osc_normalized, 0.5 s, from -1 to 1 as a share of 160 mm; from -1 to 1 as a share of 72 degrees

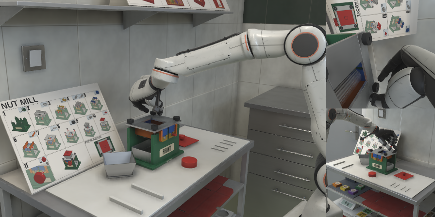R 740 66 170, 27 -67 -69, 93 36 1, 19, tips 22 38 177, 22 96 178, 9 62 105, -14 57 94, -31 55 84. Base. Camera -190 907 530, 69 -67 -27, -69 -72 2

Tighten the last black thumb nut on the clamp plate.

[-0.010, -0.003, -0.002, -0.001, 0.002, 0.106, 0.72, 0.000, 0.000, 0.000, 0.000, 0.000, 0.000, 0.000, 0.000, 0.000, 0.000, 0.000, 0.000, 0.000, 0.000, 0.000, 0.000, 0.000, 0.000]
